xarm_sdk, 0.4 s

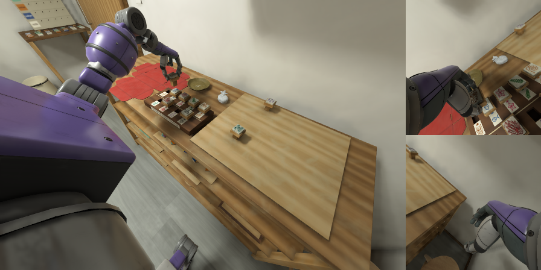R 551 -371 951, 0 0 -100, 99 17 0, 46, tips 15 16 124, 23 77 125, 6 77 125, -10 40 66. L 527 542 937, 0 -1 -100, -99 10 0, 37, tips 15 -19 124, 24 -71 126, 7 -71 126, -10 -43 56. Base. Head 41 50. Camera 165 50 1230, 49 42 -77, 65 -76 0
right.set_servo_cartesian([550.5, -370.8, 951.3, -179.9, 0.0, 99.8])
right.set_gripper_position(409)
right.move_thumb(14.7, 15.8, 124.3)
right.move_index(23.3, 76.7, 125.4)
right.move_middle(6.0, 77.3, 125.4)
right.move_ring(-9.8, 40.1, 65.6)
left.set_servo_cartesian([526.8, 541.8, 937.3, -180.0, -0.4, -96.0])
left.set_gripper_position(324)
left.move_thumb(15.1, -19.3, 124.4)
left.move_index(24.2, -70.9, 125.8)
left.move_middle(6.7, -71.0, 125.6)
left.move_ring(-10.0, -42.8, 55.9)
base.move(0.0, 0.0, 0.0)
head.move(40.9, 50.1)

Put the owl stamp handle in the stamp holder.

right.set_servo_cartesian([550.4, -370.7, 951.5, -179.9, -0.1, 99.7])
right.set_gripper_position(414)
right.move_thumb(14.9, 15.9, 124.3)
right.move_index(23.1, 76.0, 125.4)
right.move_middle(5.9, 76.5, 125.4)
right.move_ring(-9.8, 40.1, 65.7)
left.set_servo_cartesian([528.4, 604.3, 895.6, -179.8, -0.1, -90.3])
left.set_gripper_position(193)
left.move_thumb(16.7, -40.4, 119.7)
left.move_index(22.8, -60.0, 123.5)
left.move_middle(6.2, -60.1, 122.3)
left.move_ring(-10.0, -42.9, 55.8)
